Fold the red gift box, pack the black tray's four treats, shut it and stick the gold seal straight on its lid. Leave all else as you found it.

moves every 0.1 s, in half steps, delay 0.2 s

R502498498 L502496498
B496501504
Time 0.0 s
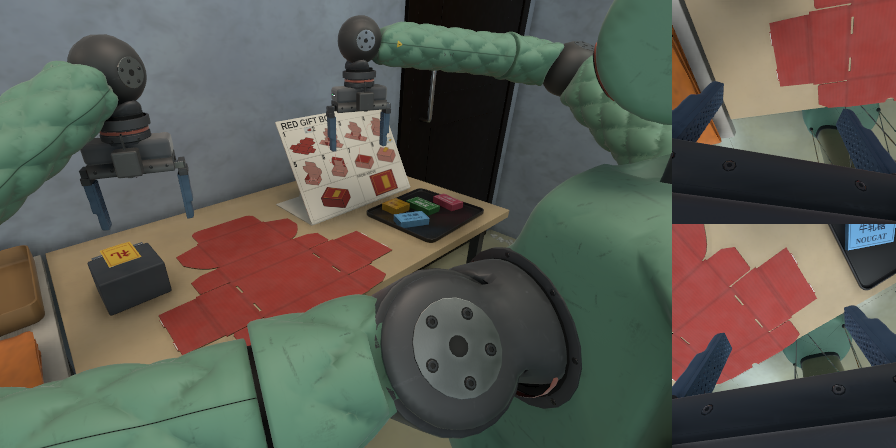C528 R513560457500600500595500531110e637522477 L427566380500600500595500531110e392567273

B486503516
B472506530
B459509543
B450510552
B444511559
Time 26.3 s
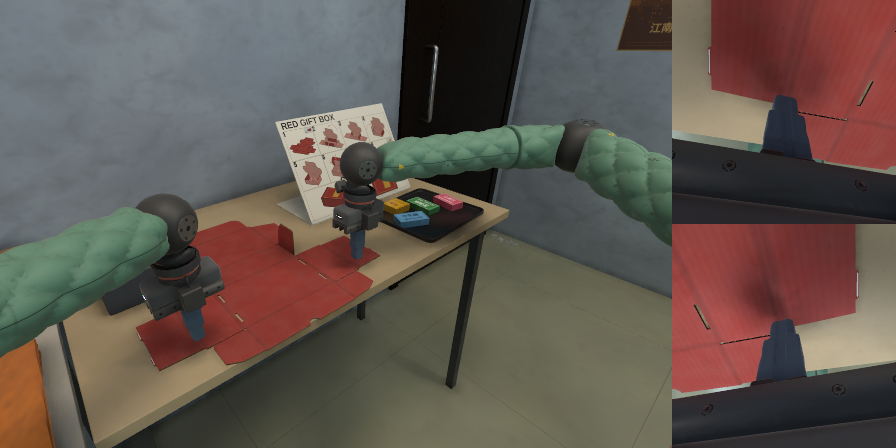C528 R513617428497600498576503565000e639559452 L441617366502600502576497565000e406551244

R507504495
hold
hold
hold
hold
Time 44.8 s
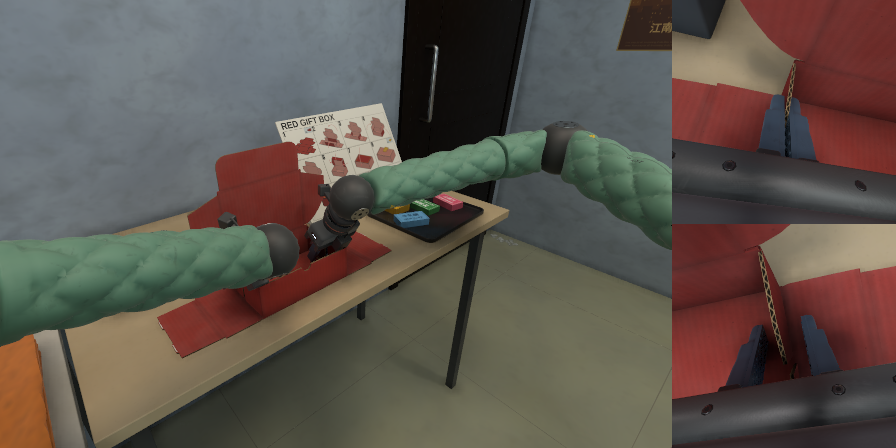C528 R489620438465585540575500566023e628560452 L446611407449561561576500565002e413534273

hold
hold
hold
L500498498500500500500
hold
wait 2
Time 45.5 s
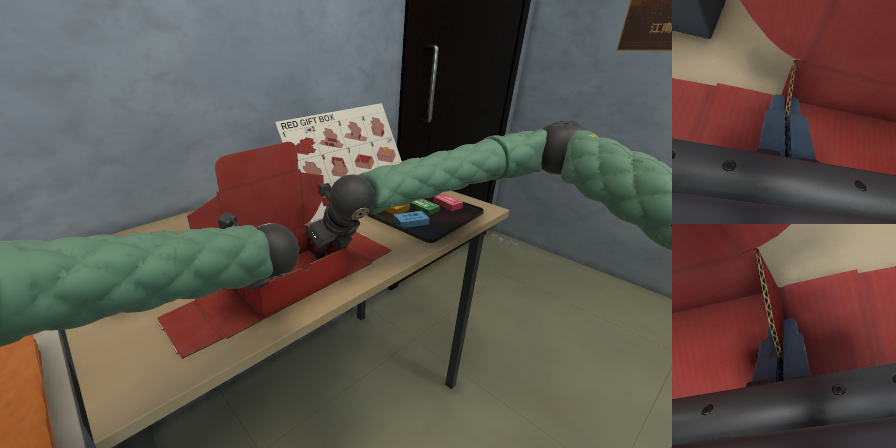C528 R489619439465584541576500565002e628560452 L446611407449561560576500565002e413534273

L500498500500500500528
R500506498
hold
hold
L503484496
R500506498 L508456491
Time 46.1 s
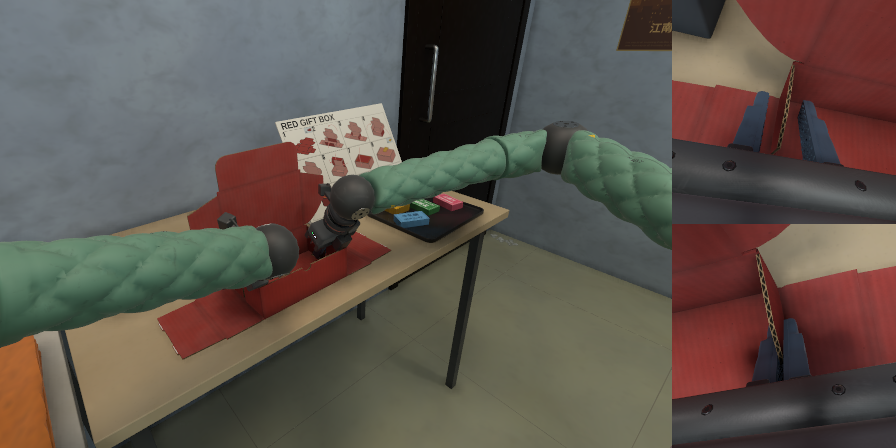C528 R489619438465584541575500566002e628560452 L446611407449561560576500565030e413534273

L508436477494500497500e505468483
L498434455486500489500e504456458
L483450438477500479500e499464439
L465486428469500472500e493486431
L447516425462500466470e489506437
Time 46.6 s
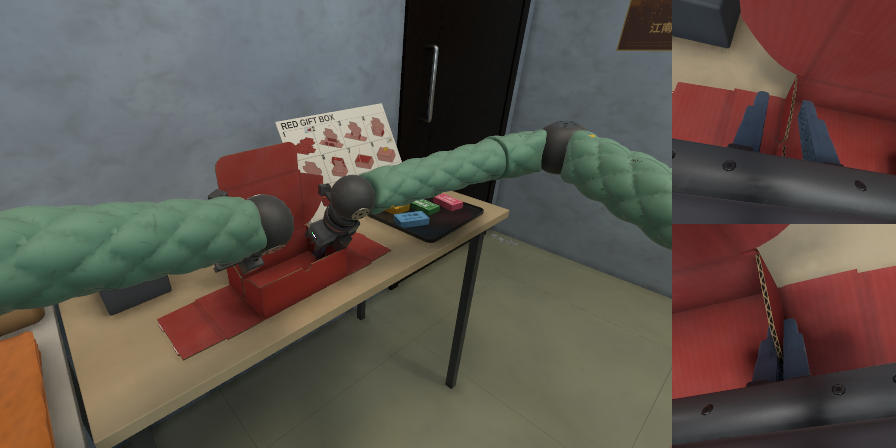C528 R489619438465584540575500566002e628560452 L446599400452568556576500565030e413527266

L437536433460500466500e488522455
R502506500502500502500 L434542439460500466500e491524474
R502506500499500504500 L434544441458500466500
R502506500499500506500 L437546445460500466500
R502506500499500506500 L444558451461500468500
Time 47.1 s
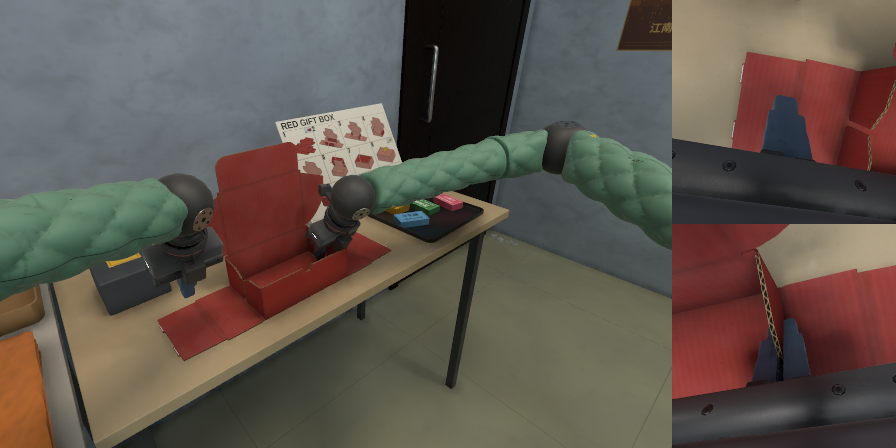C528 R489619438464584540575500566002e629560452 L430606382478594526576500564000e411527249

R502506502499500506500 L460562464466500473500
R502506502497500507500 L483550483482500486500e496526532
L497534493e498516522
L502512498e499510516
hold
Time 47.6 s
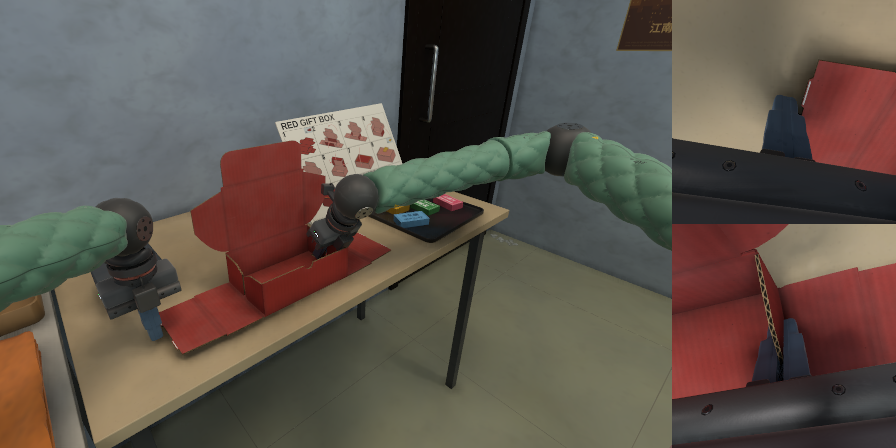C528 R489619438462584538575505566003e631561452 L419620373501600500577499564000e409536250

hold
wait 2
L504496501
L504496503
hold
hold
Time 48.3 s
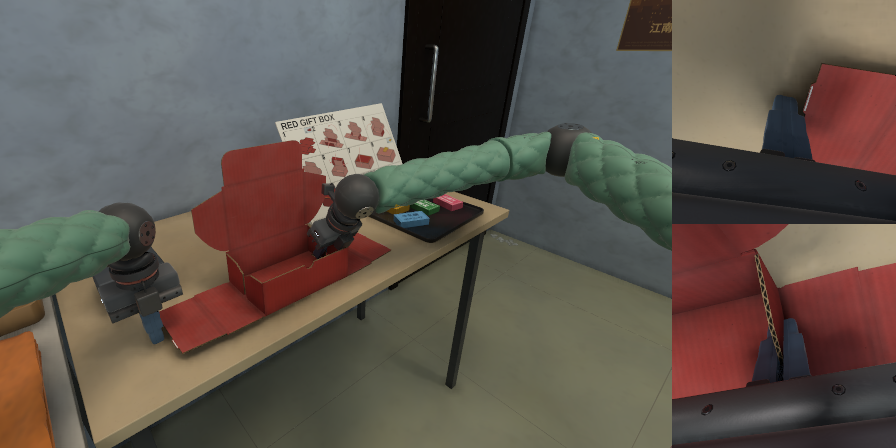C528 R489619438461584538575505566002e631561452 L419622373500600500577500564000e409536250

L507494503
L515486509
R500506500502502500500 L515468509503500494500
R500506498504500499500 L515448509510500490514
R498506498505500497500 L514440511517500487500e498502479
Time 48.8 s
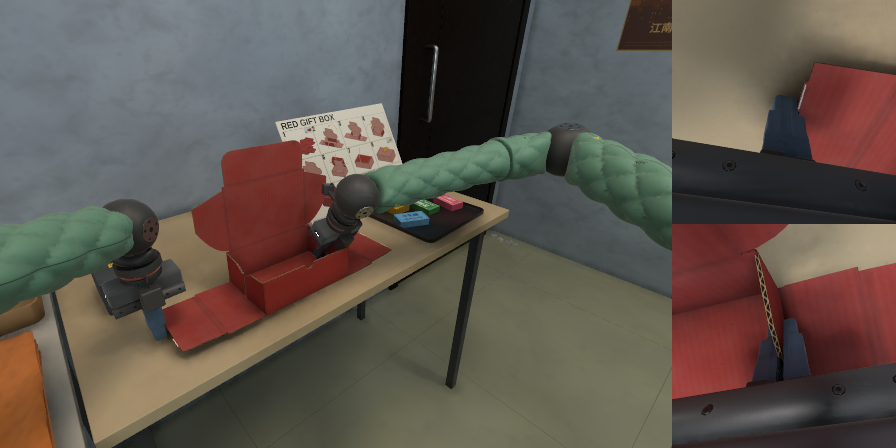C528 R489619438462584538575505566003e631561452 L421620374500600500576500565000e409536251

R498506498505500497500 L518440514523500484531e497506473
L527444519528500481500e495516473
L536448527531498477521e494524477
L539456530531498477500e494528480
L541464532531498477520e494530489
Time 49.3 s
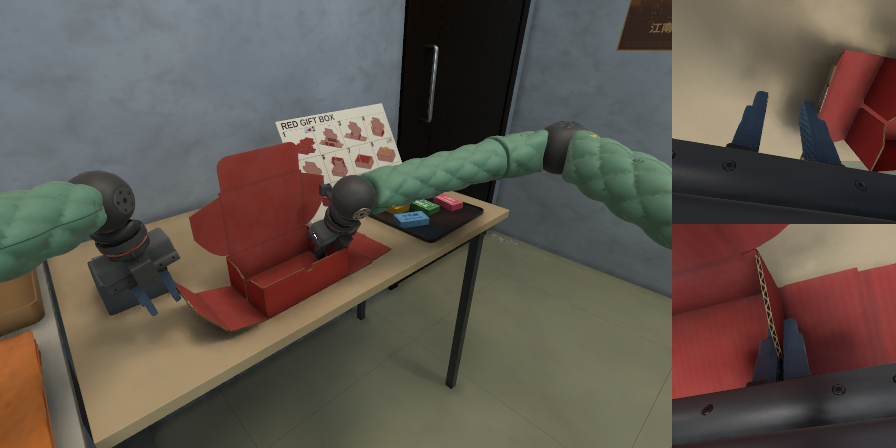C528 R489620438465584540575500566002e629560452 L425606377513598517575479563032e408536243

L548476538528496479500
L553494541526496480519
L557512545526496482500
L556526547523494484500e493540525
L553526545516496491500e497520538
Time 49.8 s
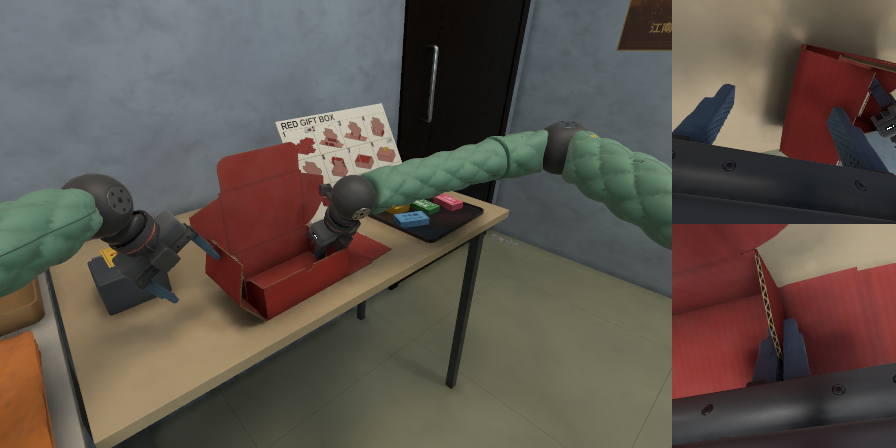C528 R489620438465584540575500566002e629560452 L436599387531585543565448555090e407543238

L548522546509498498486
L544512545503496505500
L543502543500494508474
L534500535500494510500
L525504527499496514494
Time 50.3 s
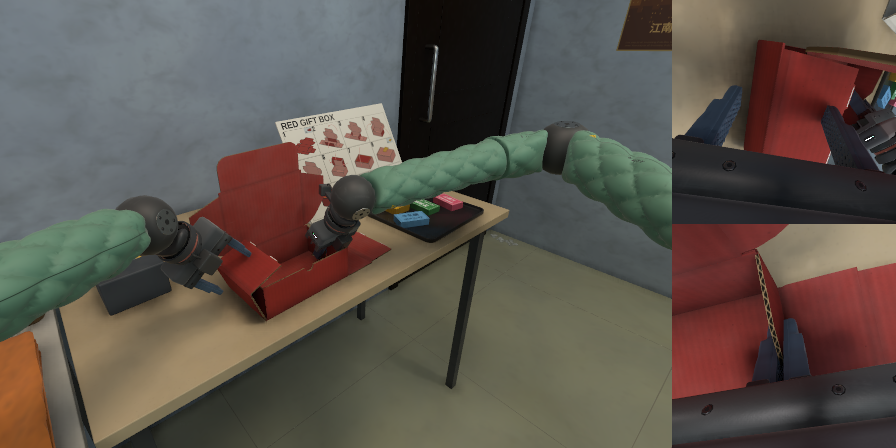C528 R489620438465584540575500566002e629560452 L449605400535576555559437550078e406547246

L515510519489496528500e518446565
L504512511476494542493e529422583
L502518511476494550500e536420590
L500522508480494553494
R499504496502498502500 L497530506487494548500
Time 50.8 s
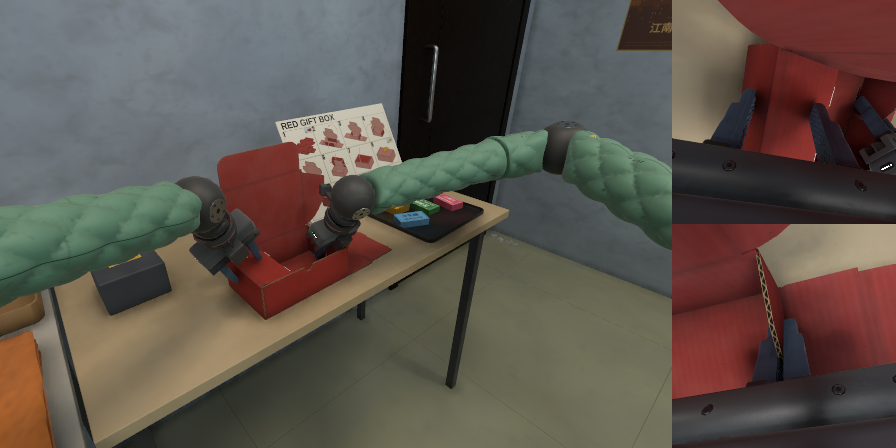C528 R489620439465584541576500565003e629560452 L454607406509588547570461559053e411533261

L497536506494496542490
R497504495 L494538501499498536490
L498536502503498529490e517496548
L496526497503500515500e509504528
L500516498504502503490
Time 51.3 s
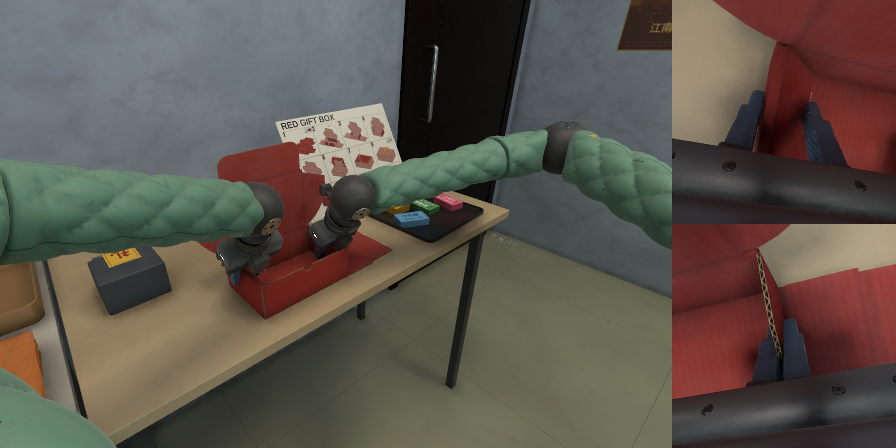C528 R489620439465584541576500565003e628560452 L452613407472588539577496564039e419518278

L495506493
L496502491498500498490
L492498488498500498490
L496496491500502498493
hold
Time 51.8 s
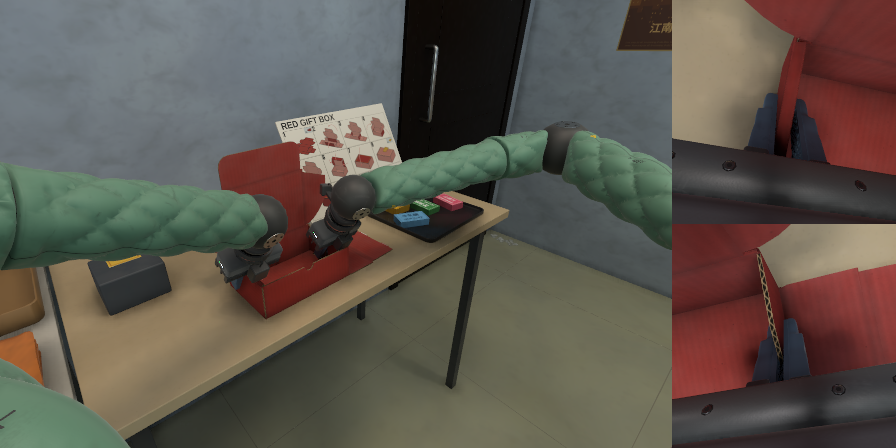C528 R489620439465584541576500565003e629560452 L450615405465585540576501565013e420517278

L500500498500502500497
L500508498
L500518498
L500530498
L500538498
L500540498e497524518
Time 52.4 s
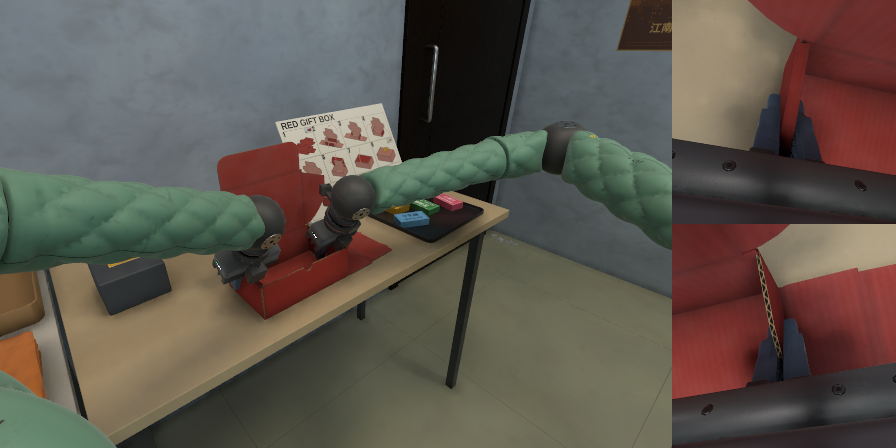C528 R489620439465584541576500565002e628560452 L449615404465585540576500565009e419518277

hold
hold
hold
L498530498498502498500
hold
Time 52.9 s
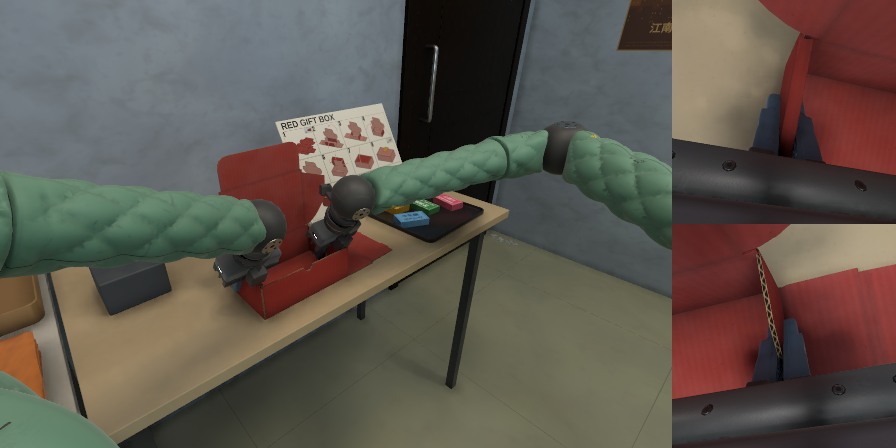C528 R489620439465584541576500565002e628560452 L449617404465584541576500565009e419519278

hold
L500530498
L500532498
L498532498
L498532498
L498532498
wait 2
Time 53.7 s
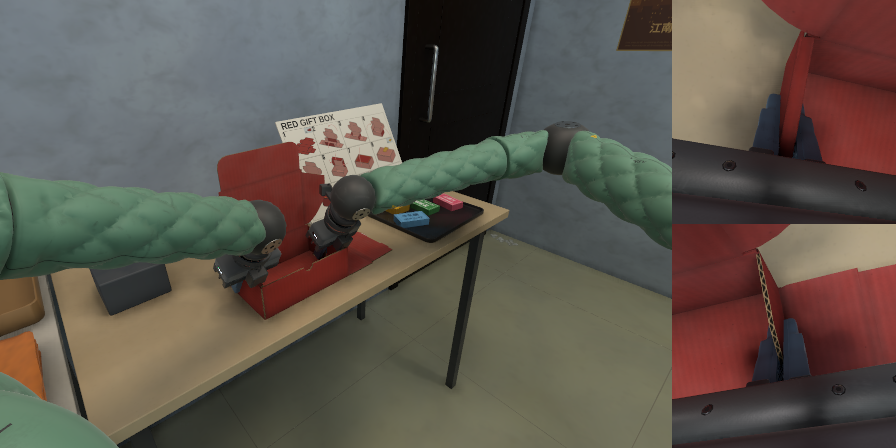C528 R489620439465584541576500565002e628560452 L449617404465584541576500565009e419519278

hold
hold
L498516498
L498504498498502500503
L498502498
L500500498500502498495
L500500498500500500488
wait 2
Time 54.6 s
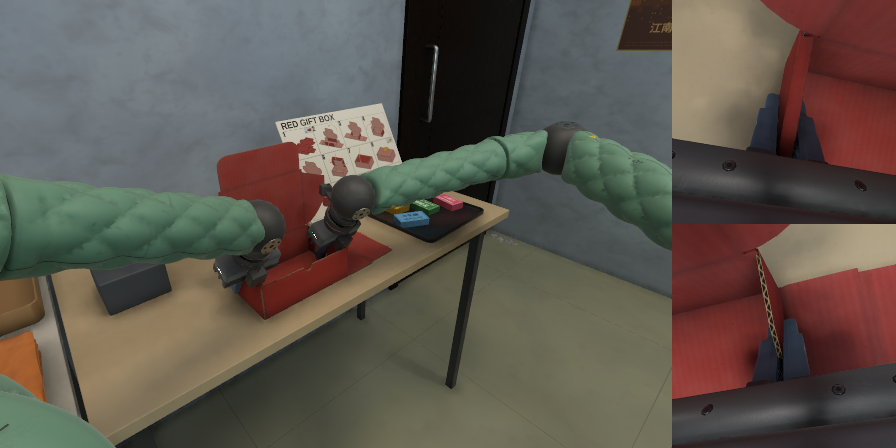C528 R489620439465584541576500565002e628560452 L449617404466585541577500564012e419520277

L500502498500502500497
L500508498
L500516498e501510516
L500526498
L500532498
L500534498500502500504
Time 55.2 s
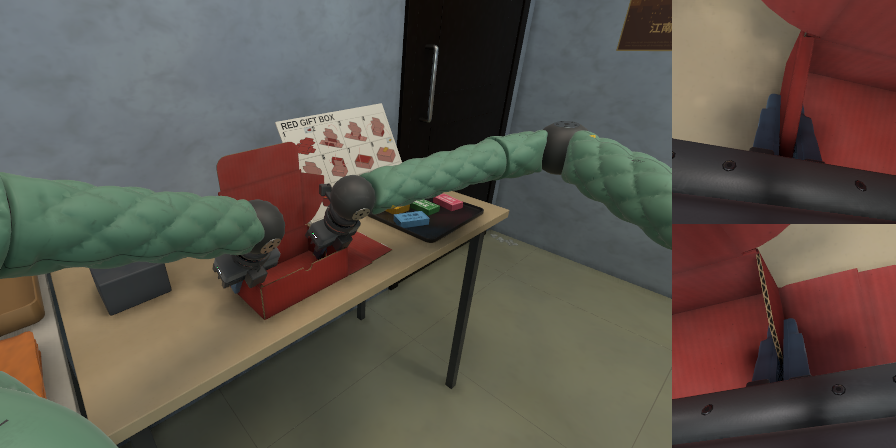C528 R489620439465584541576500565002e628560452 L449617404466585540576500565009e419519278

hold
hold
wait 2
L500532498500502500508
L500534498
L500530500504502503500
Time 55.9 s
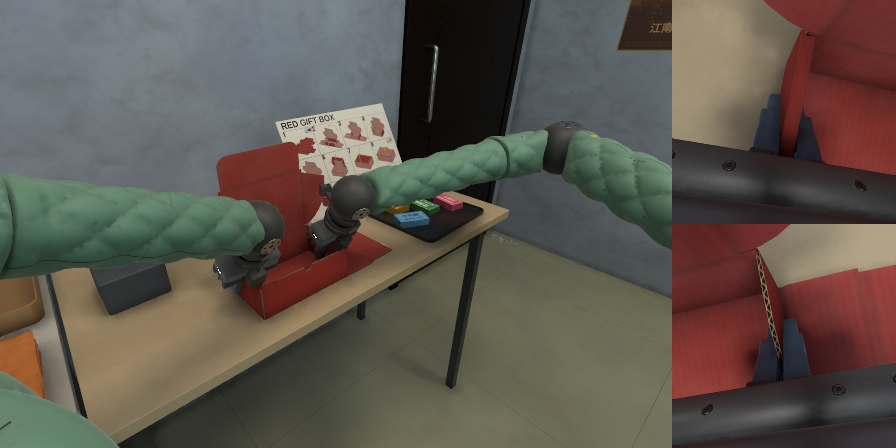C528 R489620438465584541576500565002e628560452 L449618404466585540576500565009e419519278

hold
L498528502
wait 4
L498520500505502507506
L496514499502502509500
L494506499
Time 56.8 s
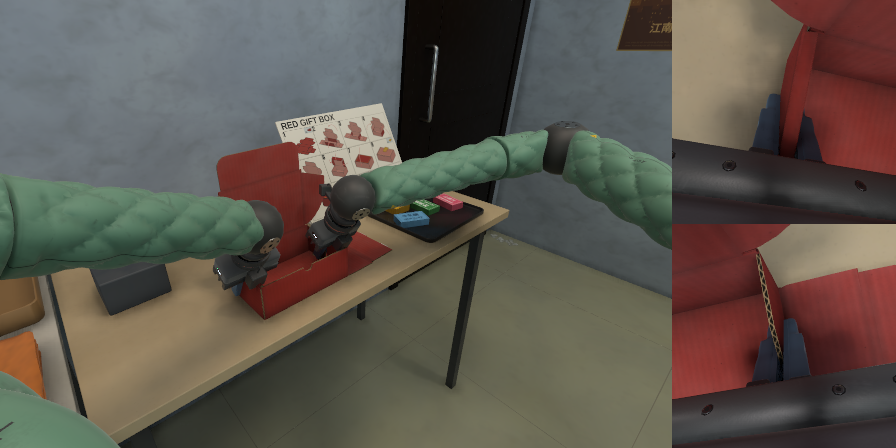C528 R489620438465584541576500565002e628560452 L450619404467586538576500565009e419520278

L494500499502500511500
L494498499
L494498499502500509500
hold
L496500497
